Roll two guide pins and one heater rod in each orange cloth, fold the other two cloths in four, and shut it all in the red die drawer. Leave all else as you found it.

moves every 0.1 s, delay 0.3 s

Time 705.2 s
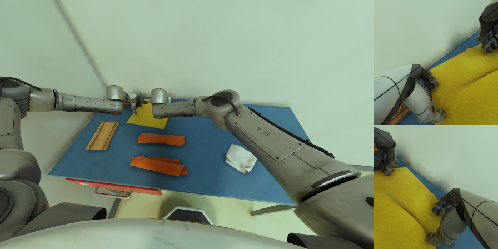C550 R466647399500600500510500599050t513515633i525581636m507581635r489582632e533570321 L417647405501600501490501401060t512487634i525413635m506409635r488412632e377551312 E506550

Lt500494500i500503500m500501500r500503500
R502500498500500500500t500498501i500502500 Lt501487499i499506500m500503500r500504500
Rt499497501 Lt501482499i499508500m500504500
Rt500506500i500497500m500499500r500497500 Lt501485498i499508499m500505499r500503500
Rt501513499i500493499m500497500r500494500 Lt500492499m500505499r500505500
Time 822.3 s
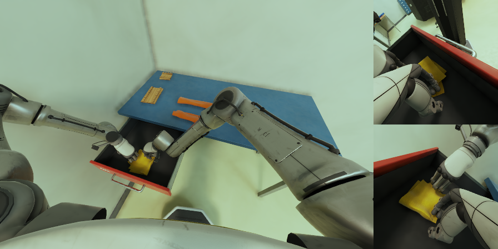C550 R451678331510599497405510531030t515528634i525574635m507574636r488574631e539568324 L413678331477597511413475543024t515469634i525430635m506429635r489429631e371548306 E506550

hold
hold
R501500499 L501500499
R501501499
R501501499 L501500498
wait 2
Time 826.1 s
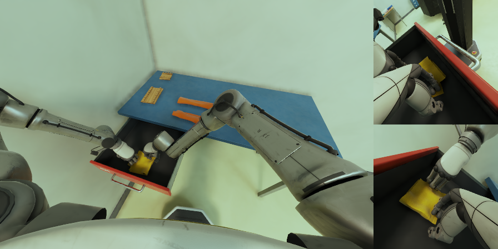C550 R451679331509600497405510530030t515528634i525573635m507574635r488574631e539570323 L413679326476597508409475532024t515469634i525429635m506429635r489429631e369548304 E506550

Ri500504502m500500501
hold
Ri501505502 L501500497500499500500
L501500496500497500500
L502500495500497501500
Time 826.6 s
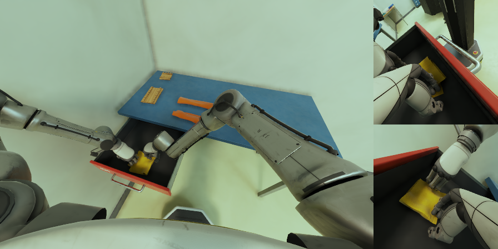C550 R451679331509600497405510530029t515528634i524573636m507574635r488574631e539570323 L413679326476597508408475531024t515469634i525430636m506429635r489429631e369548304 E506550

L502500494500497501500
Ri501506501 L502500494500497500500
L502500494500497500500i501496500
Ri500506500 L503500494500497500500e496506494
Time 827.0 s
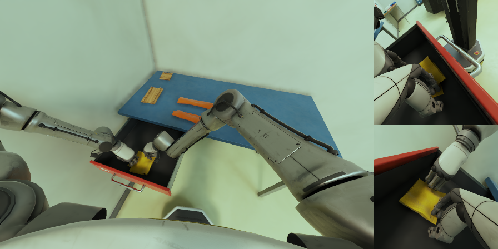C550 R451679331509600497405510530029t515528634i525573636m507574636r488574631e539570323 L413679324475597507407474527023t515469634i524430635m506429635r489429631e368548303 E506550

L502499495500497500500i501496501e495506493
L501497496
L501494498
L501490500
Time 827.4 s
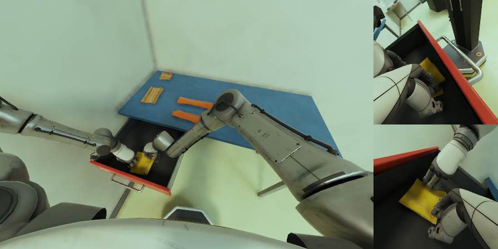C550 R451679331509600497405510530030t515528634i525573635m507574635r488574631e539570323 L414679322475597505406474523024t515469634i525430635m506430635r489429631e367549301 E506550

Ri501505501 L499486501i500502499
L496483503
L493481505
Ri501504501 L492480506i499501500
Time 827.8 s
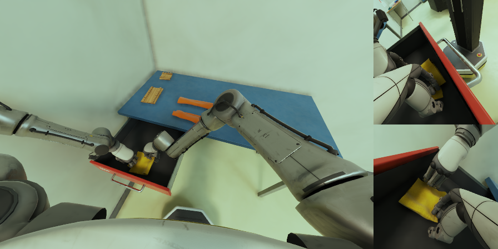C550 R451679331509600497405510530030t515528634i525574635m507574636r488574631e539570323 L414676322475597505406474522025t515469634i525426636m506429635r489429631e365548299 E506550

L492482506
L495489504
hold
hold
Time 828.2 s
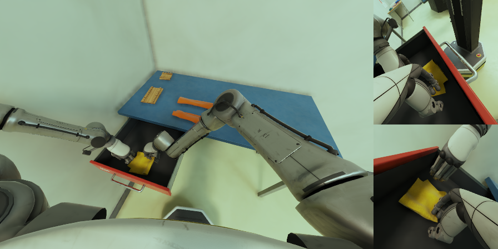C550 R451679331509600497405510531030t515528634i525574635m507574636r488574631e539570323 L410668325475597506406474522024t515469634i525429635m506429635r489429631e364542296 E506550

Ri500503502
L501499499
hold
L503503498500501500500
L507510497
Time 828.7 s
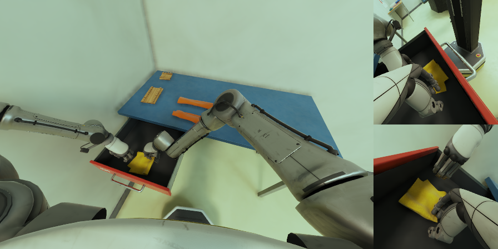C550 R451679331509600497405510531030t515528634i525574635m507574636r488574631e539570323 L409666325475597505406474522024t515469634i524429635m506429635r489429631e363540295 E506550

Ri501504500 L509514496500502500500
L509514495
L507512496501501500500
L505511497501501500500
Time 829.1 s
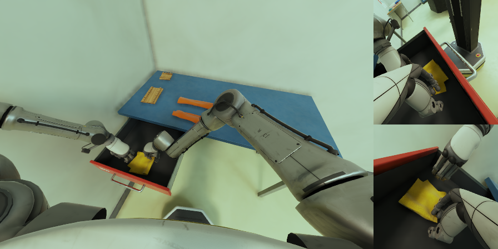C550 R451679331509600497405510531030t515528634i525574636m507574636r488574631e539570324 L411669325475597505406474523024t515469634i524429635m506429635r489429631e364543297 E506550

L503509498
L502507499500501500500
Ri500503500 L501506498
L501506498
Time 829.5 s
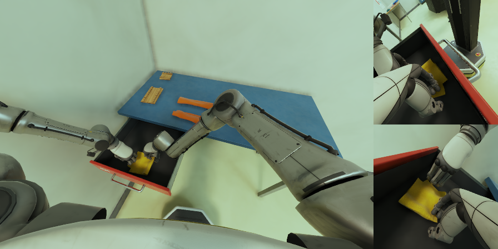C550 R451679331509600497405510531030t515528634i525574635m507574636r488574631e539570323 L413674324475597506407474525024t515469634i524429635m506429635r489429631e365546299 E506550

L501505499e504503506
Ri500503501 L501503499
L501501500
hold
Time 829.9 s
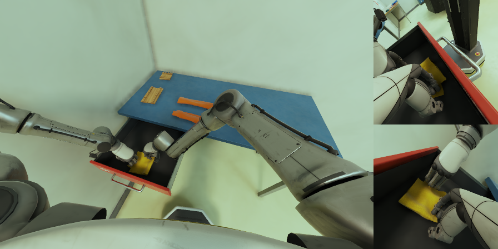C550 R451679331509600497405510531030t515528634i525574635m507574636r488574631e539570323 L413678324475597506407474526024t515469634i524429635m506429635r489429631e366549300 E506550

L501500498i501500500
L501500497500499500500
Ri500502501 L502500495500498500500
L502499494500498500500
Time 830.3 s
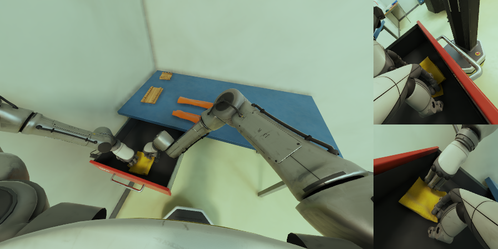C550 R451678331509600497405510531030t515528634i525574635m507574636r488574631e539570324 L413678324475597506407474526024t515469634i524430635m506429635r489429631e367549301 E506550

L502499494500498500500
L502500495500498500500i500498500
Ri501503501 L503500495501498501500
L503499495501498501500i500498501
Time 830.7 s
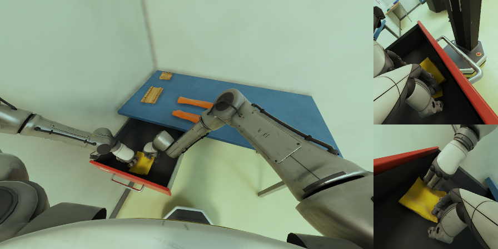C550 R451678331509600497405510530030t515528634i524574635m507574636r488574631e539570323 L414678323475597506406475524023t515469634i525431635m506430635r489429631e366549300 E506550

L503499494500498500500
L503500495500498500500i500498501
L503500495500498500500
Ri501502501 L502500494500498500500m500498501
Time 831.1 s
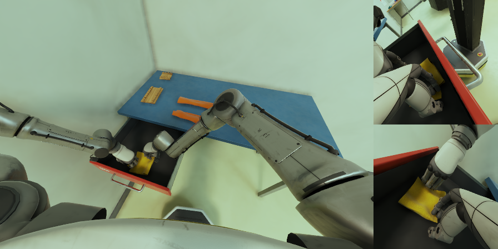C550 R451678331509600497405510530030t515528634i525574636m507574636r488574631e539570324 L414678321474597505406474521023t515469634i525430635m506430635r489429631e365550299 E506550

L502500494500498500500
L503500495500498500500i500497501
Ri500503500 L502500495
Li500496501
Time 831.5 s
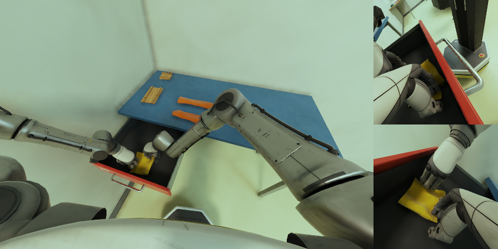C550 R451678331509600497405510531030t515528634i525574636m507574636r488574631e539570324 L415678319475597504405474518023t515469634i525430635m506430635r489429631e364551297 E506550

L501500498
Li501496500m500497500
hold
R501498499i500501500m500499500r500497500
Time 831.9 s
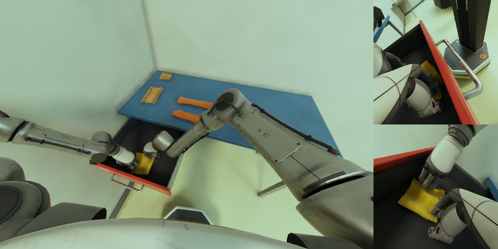C550 R451678331509600497405510531030t515528634i525574635m507574636r488574631e540570324 L416678318475597504405474516023t515469634i524430636m506430635r489429631e363551296 E506550

R500491499t500505499i500497499m500498499r500494500 Lm501498501
R498486499500500501500t500501500i500499500m500498500r500499500
R497486499m500499500r500499500
R495489500t500503500i500499500m500498500r500498500
R491492500501499500500t500499500i500499500m500499500r501500500e491497498 Lm500498501
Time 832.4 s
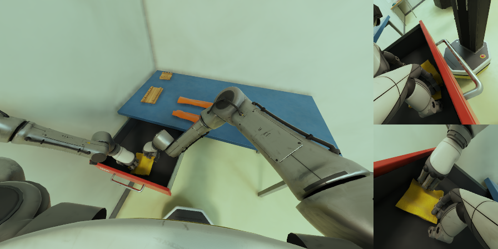C550 R451676331509600497405510530027t515530634i525573635m507572635r488571631e539568324 L416678318475597504405474516024t515469634i525429635m507429635r489429631e363551296 E506550

R486495500t500501500r500499500e488501496
R481496501500499500500t500506499i499496500m500498500r500502500e483503495 Li501498501
R479496501500498501500t500500501i500499500m500499500r500501500e480503494 Lm500498501
R479496502t500502500i500499500e481504494
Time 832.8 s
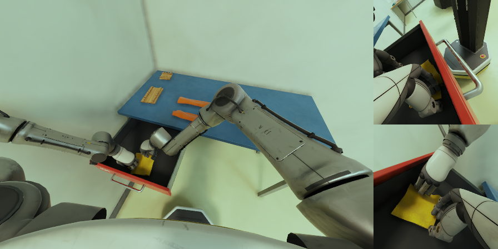C550 R448673332509600497405509530025t515530634i525572635m506571635r489570631e538566324 L416679318475597504405474516024t515469634i525428635m507429635r489429631e363551296 E506550

R483498501500499500500t499497501m500501500e484505493 Li500498501
R489500500500499500500e488506495
R493503500e492508495
R496508499e495513495
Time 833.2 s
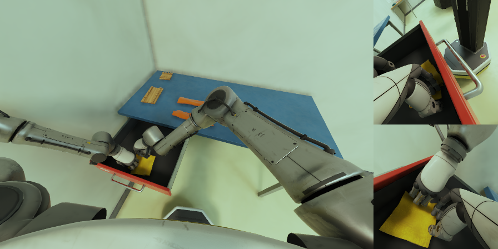C550 R439671333508600497404509528022t516532634i525571635m506570635r489571631e531566322 L416678318475597504405475516024t515469634i525429635m507430635r489429631e363551296 E506550

R498510499e496515495 Li500498500
R500510499e499515495
R501508499e500513496 Lm499498501
R502506499e500512497
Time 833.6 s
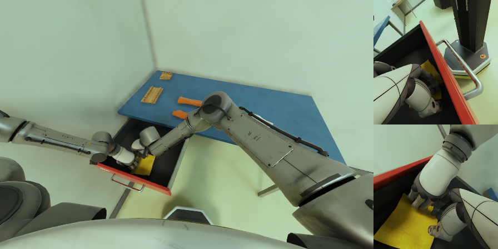C550 R435674333508600497404509527024t515531634i525571635m507571635r489571631e528570320 L416678318475597504405475516024t515469634i525429636m507429635r489429631e363551296 E506550

R502505499e501511497
R501504499e499510497 L501500499
R501503499501501500500e501510497
R501501501501503500500e502511497
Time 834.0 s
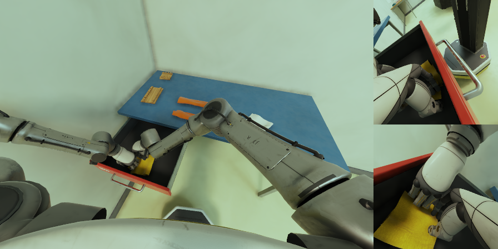C550 R435677333508600497404509527024t515531634i525570635m507571635r489571631e529576319 L416678318475597504405475516024t515469634i525429635m506429636r489429631e363551296 E506550

R501500502500504500500e502510497 Lm501497500
R501500502500504500500e503511496
R501500502500504500500i500502501e503512496
R501500502500505500500e503511496
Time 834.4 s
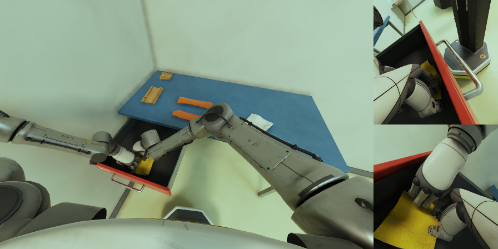C550 R435678334508600497405509530023t515531635i525570635m507571635r489571631e531581318 L416678318475597504405474516024t515469634i525429635m506430635r489429631e363551296 E506550

R501500502500505500500e502511496 Lm500498501
R501500502501504500500e501510496
R501500502501504500500e501511495
R501500502500505500500e501511495
